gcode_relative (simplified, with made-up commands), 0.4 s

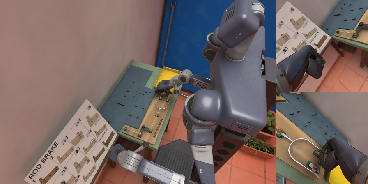R 311 -163 23, 4 0 -100, 99 10 4, 0, tips 17 36 106, 19 56 108, 6 44 69, -10 42 62, -21 41 56. L 361 338 66, -1 0 -100, -90 43 1, 0, tips 21 -44 80, 18 -47 124, 6 -44 74, -10 -40 66, -22 -39 60. Base. Camera 138 635 1005, 26 -59 -76, -92 -39 0

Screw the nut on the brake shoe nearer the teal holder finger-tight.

T1 G91 G1 X0.0 Y0.0 Z0.0 A0.0 B0.0 C0.0 S5.2
T1 M100 (thumb) -4.6 -7.7 2.4
T1 M100 (index) 1.3 9.4 1.5
